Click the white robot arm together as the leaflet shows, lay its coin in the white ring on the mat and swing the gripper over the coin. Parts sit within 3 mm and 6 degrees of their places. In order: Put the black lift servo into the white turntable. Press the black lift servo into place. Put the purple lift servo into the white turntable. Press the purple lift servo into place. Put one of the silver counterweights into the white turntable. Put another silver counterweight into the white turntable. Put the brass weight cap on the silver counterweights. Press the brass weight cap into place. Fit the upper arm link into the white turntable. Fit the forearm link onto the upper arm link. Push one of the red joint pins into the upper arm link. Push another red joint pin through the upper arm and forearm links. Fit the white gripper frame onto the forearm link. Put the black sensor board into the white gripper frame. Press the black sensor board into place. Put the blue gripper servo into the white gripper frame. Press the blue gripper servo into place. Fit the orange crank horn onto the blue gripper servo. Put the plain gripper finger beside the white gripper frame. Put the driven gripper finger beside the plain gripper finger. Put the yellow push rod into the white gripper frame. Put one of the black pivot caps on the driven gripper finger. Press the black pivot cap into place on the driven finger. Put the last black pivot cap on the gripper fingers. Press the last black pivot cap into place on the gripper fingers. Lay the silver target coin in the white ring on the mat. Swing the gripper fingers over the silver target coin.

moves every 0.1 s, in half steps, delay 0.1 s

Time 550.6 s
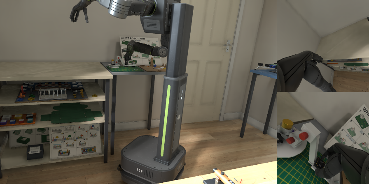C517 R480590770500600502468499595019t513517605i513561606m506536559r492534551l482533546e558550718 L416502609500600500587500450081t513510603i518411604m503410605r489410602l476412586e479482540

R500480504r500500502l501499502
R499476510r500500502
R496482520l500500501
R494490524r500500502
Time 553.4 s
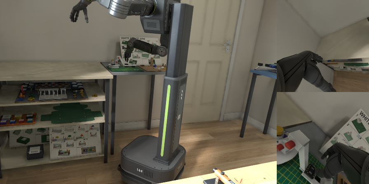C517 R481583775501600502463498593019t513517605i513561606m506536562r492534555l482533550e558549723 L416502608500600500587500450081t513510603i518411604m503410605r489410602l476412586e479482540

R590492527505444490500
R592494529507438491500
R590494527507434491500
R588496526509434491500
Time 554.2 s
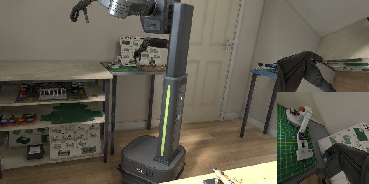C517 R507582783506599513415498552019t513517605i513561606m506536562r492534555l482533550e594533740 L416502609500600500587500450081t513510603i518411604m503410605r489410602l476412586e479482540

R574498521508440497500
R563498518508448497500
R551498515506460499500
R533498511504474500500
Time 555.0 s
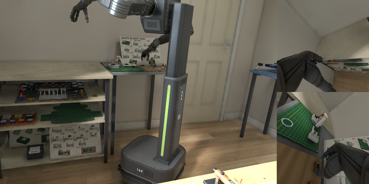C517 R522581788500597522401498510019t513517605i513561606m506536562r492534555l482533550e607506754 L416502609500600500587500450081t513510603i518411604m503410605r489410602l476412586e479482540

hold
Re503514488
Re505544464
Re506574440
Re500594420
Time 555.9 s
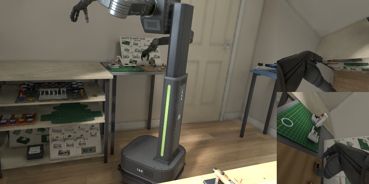C517 R522581788500597522401498510019t513517605i513561606m506536562r492534555l482533550e606523740 L416502609500600500587500450081t513510603i518411604m503410605r489410602l476412586e479482540

Re449576427
hold
hold
hold
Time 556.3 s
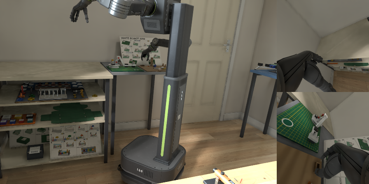C517 R522581788500597522401498510019t513517605i513561606m506536562r492534555l482533550e599536728 L416502609500600500587500450081t513510603i518411604m503410605r489410602l476412586e479482540

hold
hold
R512492503502494500500
R524486506502486500500
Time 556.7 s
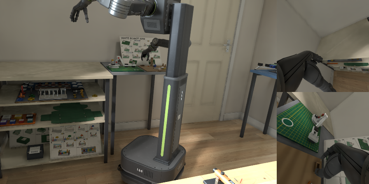C517 R522581788501597523401498510019t513517605i513561606m506536562r492534555l482533550e598536727 L416502609500600500587500450081t513510603i518411604m503410605r489410602l476412586e479482540

R547484515506474501500
R566486520506462501500
R586492524510448501500
R594498527512440501500e544450524
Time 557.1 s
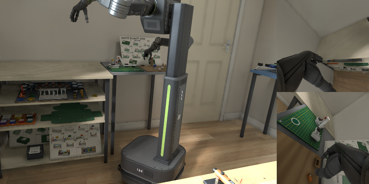C517 R529579790497597525400498496019t513517605i513561606m506536562r492534555l482533550e603532729 L416502609500600500587500450081t513510603i518411604m503410605r489410602l476412586e479482540

R596508529512436503500e530460521
R592516529512438503500
R574528523510446505500
R553536517508458505500
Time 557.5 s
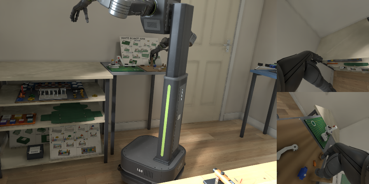C517 R543581794487595528407498463019t513517605i513561606m506536562r492534555l482533550e609525733 L416502609500600500587500450081t513510603i518411604m503410605r489410602l476412586e479482540

R531538509506472503500
R516532504
R508520501
hold
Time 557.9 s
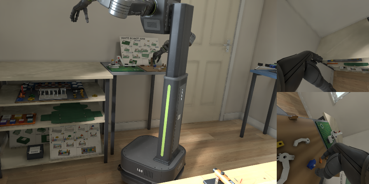C517 R548586796481594529414498449019t513517605i513561606m506536562r492534555l482533550e608525735 L416502609500600500587500450081t513510603i518411604m503410605r489410602l476412586e479482540

R502504500500498500500
hold
hold
hold
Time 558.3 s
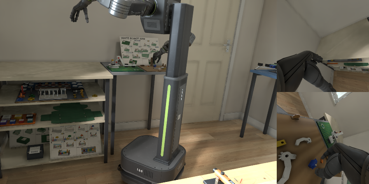C517 R548587796480594528415498448019t513517605i513561606m506536562r492534555l482533550e607525735 L416502609500600500587500450081t513510603i518411604m503410605r489410602l476412586e479482540

hold
R500510498
R500522498
R500534498500500498500
R500540498
R500538498
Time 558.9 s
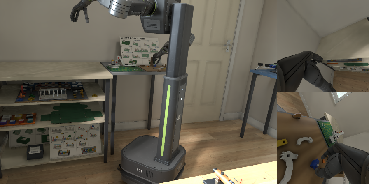C517 R548590796481594528415498448019t513517605i513561606m506536562r492534555l482533550e606526735 L416502609500600500587500450081t513510603i518411604m503410605r489410602l476412586e479482540

R500532498
R500520500
hold
hold
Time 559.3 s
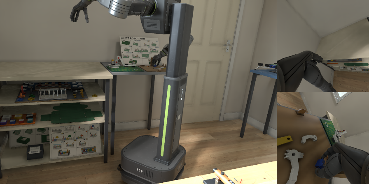C517 R548595796481594528415499448019t513517605i513561606m506536562r492534555l482533550e604528735 L416502609500600500587500450081t513510603i518411604m503410605r489410602l476412586e479482540

R502500500
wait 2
Rt500505500i500493500
hold
Rt500505500i500493499
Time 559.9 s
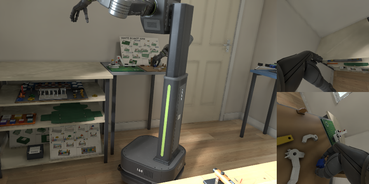C517 R548596796481594529415499448016t513519605i513558606m506536562r492534555l482533550e603528736 L416502609500600500587500450081t513510603i518411604m503410605r489410602l476412586e479482540

Rt499500500i500494499
Rt500505499i501493498
Rt501510497i502490497m500500498r500500498l500500498
Rt502514496i502489496m500500497l501500498
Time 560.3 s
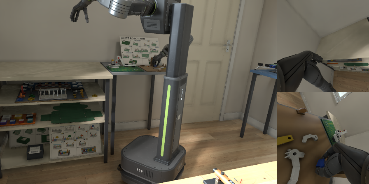C517 R548596796481594529415499448012t512520605i513553605m506536562r492534555l482533550e603528736 L416502609500600500587500450081t513510603i518411604m503410605r489410602l476412586e479482540

Rr500500497
Rt501512497i501489497m500500497l501500498
Rm500500497r500500498
Rr500500498l500500498
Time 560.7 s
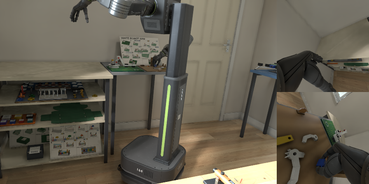C517 R548596796481594529415499448010t513522604i513554605m506537558r492534552l483533547e603528736 L416502609500600500587500450081t513510603i518411604m503410605r489410602l476412586e479482540

Rm500500497r500500498l500500498
hold
Ri502488496m500500498r500500498l500500498
Rm500500498r500500498
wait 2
R500500498m500501499r499501499l500501499
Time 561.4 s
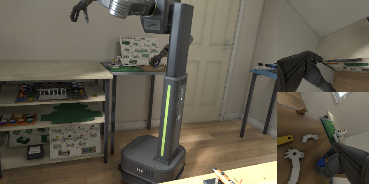C517 R548596796481594529415499448010t513522604i513553605m506537553r492534548l482533544e603528736 L416502609500600500587500450081t513510603i518411604m503410605r489410602l476412586e479482540

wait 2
Re507488511
Ri502489497r500501499l500501499e520466526
Re528444543
Re529432553
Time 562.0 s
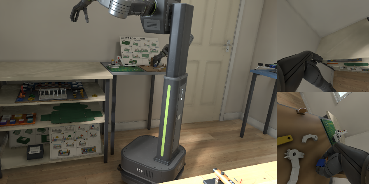C517 R548596796481594529415499448011t513522604i513553605m506538553r491535547l482535543e604527737 L416502609500600500587500450081t513510603i518411604m503410605r489410602l476412586e479482540

R500496500t501512497i502488496r500501500e524436546
R500484498500504500500i502487496
R491474489500512500500
R472470473500530500500
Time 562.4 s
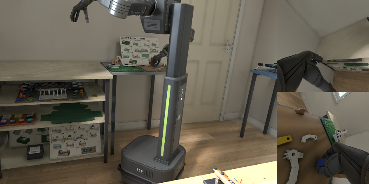C517 R548595796482594529414499449011t513522604i514553605m506538553r492536547l482535543e609517744 L416502609500600500587500450081t513510603i518411604m503410605r489410602l476412586e479482540

R454474455500546500500
R441482444500558500500
R436486438500564502500e521476494
R432488435500566504500e511530453
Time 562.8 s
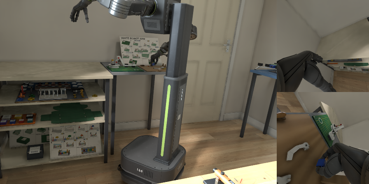C517 R542591790491594532404501471011t513522604i514553605m506538553r492536547l482535543e613512743 L416502609500600500587500450081t513510603i518411604m503410605r489410602l476412586e479482540

R429490439501568506500
R433492443501572506500
R437494448502574504500
R438496450502576502500
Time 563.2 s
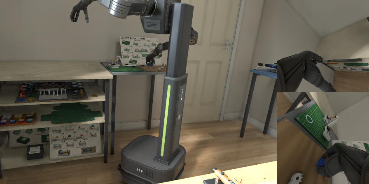C517 R531590780501594533400499506011t513522604i514553605m506538553r492536547l482535543e613521731 L416502609500600500587500450081t513510603i518411604m503410605r489410602l476412586e479482540

R438498450502576500500
R437500448500578498500e369596355
R435502444500576498500e371570381
R433502441500576498500t502513497i501488496e378550406
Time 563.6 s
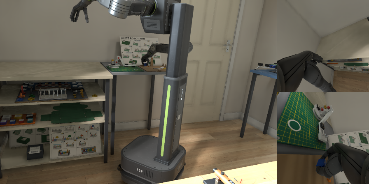C517 R522590772514594530411498545011t513522604i514553605m506538553r492536547l482535543e597541706 L416502609500600500587500450081t513510603i518411604m503410605r489410602l476412586e479482540

R433504441500572498500e386536427
R439508446500562498500e403524446
R446512453502550498500e423516467
R463516468502534500500e453508487
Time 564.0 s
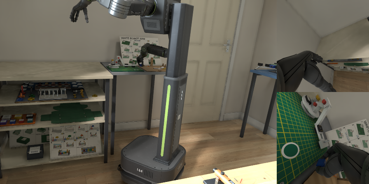C517 R512591763524594523433499575010t514522604i513553605m506538553r492536547l482535543e579548693 L416502608500600500587500450081t513510603i518411604m503410605r489410602l476412586e479482540

R480518482502520500500e476506500
R493514493e491502505
hold
hold
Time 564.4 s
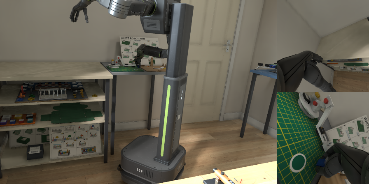C517 R508593760527594521443498582010t514522604i513553605m506538553r492536547l482535543e574549691 L416502609500600500587500450081t513510603i518411604m503410605r489410602l476412586e479482540

hold
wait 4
R504502502
hold
hold
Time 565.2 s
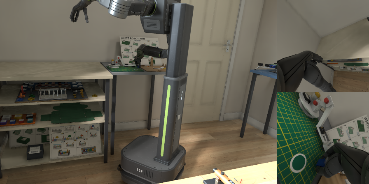C517 R508594760527594521443498582010t514522604i513553605m506538553r492536547l482535543e574549692 L416502609500600500587500450081t513510603i518411604m503410605r489410602l476412586e479482540

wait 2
R502502500e503500506
R502504500498502500500e507500513
R502506498e510500519
R502506500e510500521
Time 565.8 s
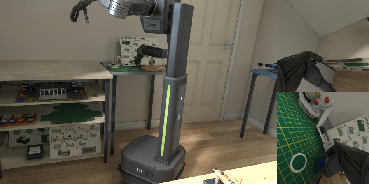C517 R508594760527594521443499582010t514522604i513553605m506538553r492536547l482535543e574549693 L416502609500600500587500450081t513510603i518411604m503410605r489410602l476412586e479482540

R502504500e508500517
hold
hold
hold
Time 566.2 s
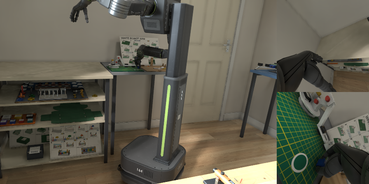C517 R508595760527594520443499582010t514522604i513553605m506538553r492536547l482535543e575549695 L416502609500600500587500450081t513510603i518411604m503410605r489410602l476412586e479482540

hold
Rt500507499i500494499
Rt499500500i500499500
Rt500499500i500501500
Rt500498500i500501500
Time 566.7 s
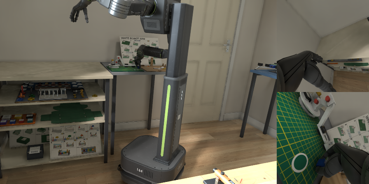C517 R508595760527594520443499582012t513521604i513554606m506538553r492536547l482535543e576549695 L416502608500600500587500450081t513510603i518411604m503410605r489410602l476412586e479482540

Rt500498500i500502500
hold
hold
Rt500501500i500502500m500499504r500500501l500499503
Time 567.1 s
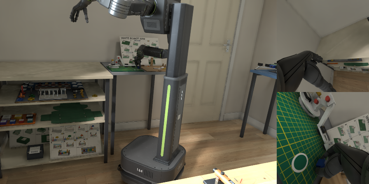C517 R508595760527594520443499582015t513519604i513556606m506538553r492536547l482535543e576549695 L416502608500600500587500450081t513510603i518411604m503410605r489410602l476412586e479482540

R502496500t500501500i500502500m500499506r500498505
R502490500m499499506r500499504l500498505e507500511
R502482500i500501500m499500505l500500503e514500521
R502472502m499500504r500500502l500500502e515498528
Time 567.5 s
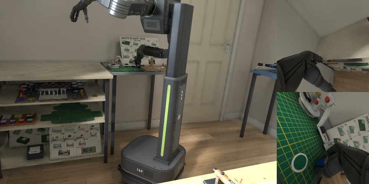C517 R508594760527594520443499582015t513520604i513559606m505536559r492535551l482533547e576549696 L416502608500600500587500450081t513510603i518411604m503410605r489410602l476412586e479482540

R504466502m500500502l501500501e512498521
R502464500m500500502r500500502l500500501
R502470500r500500502l500500501
Rl500500501
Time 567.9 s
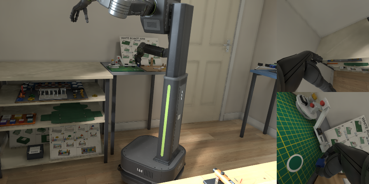C517 R508589760527594520443499582015t513520604i513559606m505536562r492535553l482534548e578549699 L416502609500600500587500450081t513510603i518411604m503410605r489410602l476412586e479482540

hold
Rr500500501
Rl501500501
Rr500499501
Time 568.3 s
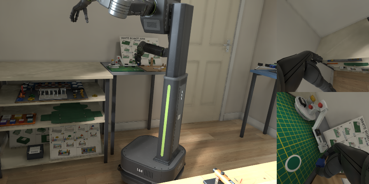C517 R508588760527594520443499582015t513520604i513559606m505536562r492535555l482533549e578549699 L416502608500600500587500450081t513510603i518411604m503410605r489410602l476412586e479482540

hold
R504498500500492502500t500506499i501493498l500499500
R504494502498478504500t501520494i503480493m500500498r500500498l500500499e536492528
R506492503495462508500t500503499i500496499m500501500r500501500l500499500e561482552
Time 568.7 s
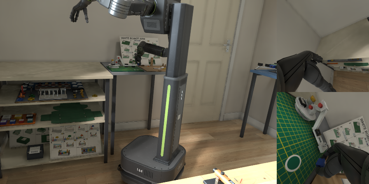C517 R508587760527594520442499581011t513522604i513556605m505536562r492534555l482533550e578549699 L416502608500600500587500450081t513510603i518411604m503410605r489410602l476412586e479482540

R506494501491446509500t501515496i501486496m500500499r500500499l500500499e580470572
R506494501489436511500t503526489i504474489m500500497r500500498l500500498
R506496501487430509500t504531486i506470485m500500497l501500498
R506496501485428509500t503528488i505473487m500500497r500500498l501501498
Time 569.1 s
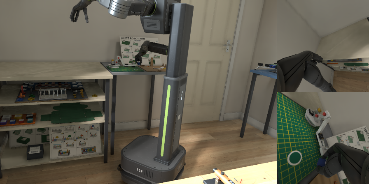C517 R509587760517596523422499562008t513524604i513554604m505536560r492534553l482533548e588546708 L416502609500600500587500450081t513510603i518411604m503410605r489410602l476412586e479482540

R506496503485428509500t502523492i504477491m500500497r500500498l501501498
R506496503483426508500t502517494i503483494r500500498
R506496503483426506500t501512496i501487496m500500497r500500498l500500498
R504496502482426504500t502508498i500491498r500500498l500500498
